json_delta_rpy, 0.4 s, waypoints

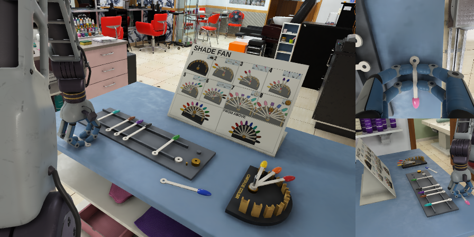R 638 351 -2, 0 0 -100, -100 8 0, 6, tips 18 -10 131, 18 11 131, -18 11 131, -18 -11 131. Base. Camera 267 -215 437, 76 45 -48, 54 -84 6

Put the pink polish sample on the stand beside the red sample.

{"arm": {"rotation": {"roll": 0.0, "pitch": 0.0, "yaw": 0.4}, "grip": 0.00, "thumb": {"thumb_x": 0.0, "thumb_y": 2.8, "thumb_z": -1.7}, "index": {"index_x": 0.0, "index_y": -7.1, "index_z": -2.7}, "middle": {"middle_x": 0.0, "middle_y": -6.2, "middle_z": -2.7}, "ring": {"ring_x": 0.0, "ring_y": 6.5, "ring_z": -2.7}}}
